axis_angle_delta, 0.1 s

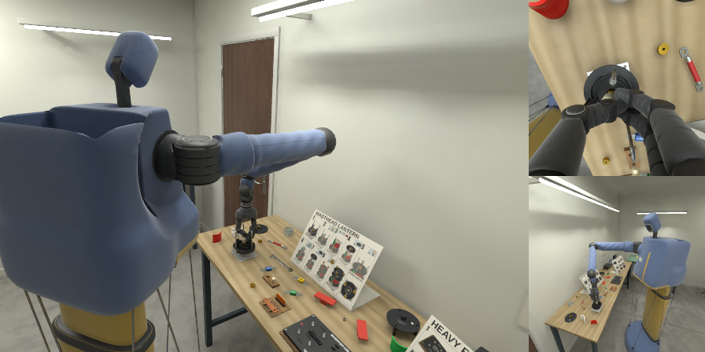R 643 -168 956, 0 0 -100, 54 -84 1, 0, tips 0 5 168, 15 5 176, -15 5 175. Base. Camera -682 -696 1780, 90 30 -32, 32 -95 3

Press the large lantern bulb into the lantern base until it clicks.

position: -0.4 0.2 -0.7; rotation: 0.59 0.71 0.38 0.2; thumb: 0.0 2.1 -1.4; index: 0.0 -2.7 -1.4; middle: 0.0 -2.7 -1.4
base: 0.0 0.0 0.0
